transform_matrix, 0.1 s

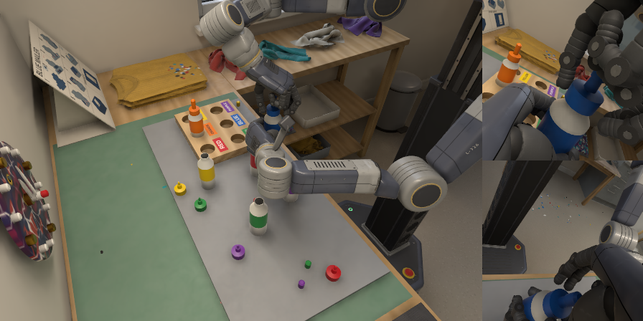R 449 -115 258, -1 2 -100, -82 58 2, 40, tips 14 19 124, 24 74 126, 7 74 125, -10 40 66, -22 39 59. L 434 -127 184, -82 -43 -38, -45 89 -5, 17, tips 16 -29 124, 23 -60 125, 6 -62 124, -10 -43 56, -22 -42 51. Base. Camera 804 423 731, -31 -63 -71, -89 45 -1
right matrix: -0.576 -0.818 -0.005 0.449 -0.817 0.576 0.019 -0.115 -0.013 0.015 -1.000 0.258; gripper: 0.040; thumb: 0.014 0.019 0.124; index: 0.024 0.074 0.126; middle: 0.007 0.074 0.125; ring: -0.010 0.040 0.066; little: -0.022 0.039 0.059
left matrix: -0.362 -0.448 -0.818 0.434 -0.133 0.893 -0.430 -0.127 0.923 -0.047 -0.383 0.184; gripper: 0.017; thumb: 0.016 -0.029 0.124; index: 0.023 -0.060 0.125; middle: 0.006 -0.062 0.124; ring: -0.010 -0.043 0.056; little: -0.022 -0.042 0.051
base: 0.000 0.000 0.000

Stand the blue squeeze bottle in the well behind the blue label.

right matrix: -0.531 -0.847 -0.004 0.448 -0.847 0.531 0.018 -0.116 -0.013 0.013 -1.000 0.258; ring: -0.010 0.040 0.065; little: -0.021 0.040 0.058
left matrix: -0.365 -0.424 -0.829 0.434 -0.125 0.905 -0.408 -0.126 0.922 -0.045 -0.384 0.184; gripper: 0.003; thumb: 0.017 -0.041 0.120; index: 0.023 -0.054 0.123; middle: 0.005 -0.055 0.121; ring: -0.011 -0.042 0.056; little: -0.021 -0.041 0.051
